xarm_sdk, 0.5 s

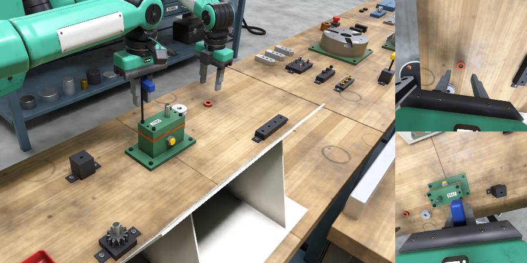R 569 105 163, 0 0 -100, -33 -94 0, 17. L 605 419 81, 0 -1 -100, 97 -24 0, 50. Camera 985 -468 580, -34 74 -58, 88 46 7
right.set_servo_cartesian([568.9, 105.3, 163.3, -179.9, 0.2, -19.5])
right.set_gripper_position(135)
left.set_servo_cartesian([604.7, 418.7, 81.1, -179.9, 0.3, 76.3])
left.set_gripper_position(386)

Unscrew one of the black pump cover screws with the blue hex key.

right.set_servo_cartesian([568.5, 105.5, 170.1, -180.1, 0.2, -59.2])
right.set_gripper_position(0)
left.set_servo_cartesian([604.4, 418.4, 81.6, -179.9, 0.2, 76.3])
